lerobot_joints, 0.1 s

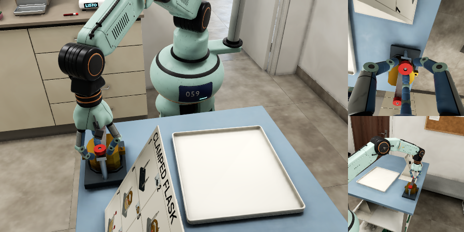R joints 37 47 59 5 67 72, 511 -391 134, 2 0 -100, -35 -93 -1, 37, tips 0 -26 147, 23 13 147, -23 13 146. Torso joints 287. Base. Camera 1155 -324 693, -79 17 -59, 21 98 -1
{"j1.pos": 37.4, "j2.pos": 47.3, "j3.pos": 58.8, "j4.pos": 5.5, "j5.pos": 67.4, "j6.pos": 71.6, "grip.pos": 26, "thumb_x.pos": 0.0, "thumb_y.pos": -26.5, "thumb_z.pos": 146.7, "index_x.pos": 22.9, "index_y.pos": 13.3, "index_z.pos": 146.5, "middle_x.pos": -23.0, "middle_y.pos": 13.1, "middle_z.pos": 146.2, "t1.pos": 287.1, "forward.pos": 0.0, "left.pos": 0.0, "turn_left.pos": 0.0}

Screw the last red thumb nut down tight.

{"j1.pos": 37.6, "j2.pos": 48.2, "j3.pos": 57.1, "j4.pos": 6.0, "j5.pos": 69.0, "j6.pos": 41.9, "grip.pos": 26, "thumb_x.pos": 0.0, "thumb_y.pos": -26.3, "thumb_z.pos": 146.3, "index_x.pos": 22.7, "index_y.pos": 13.1, "index_z.pos": 146.4, "middle_x.pos": -22.7, "middle_y.pos": 13.1, "middle_z.pos": 146.2, "t1.pos": 287.1, "forward.pos": -0.1, "left.pos": 0.0, "turn_left.pos": 0.0}
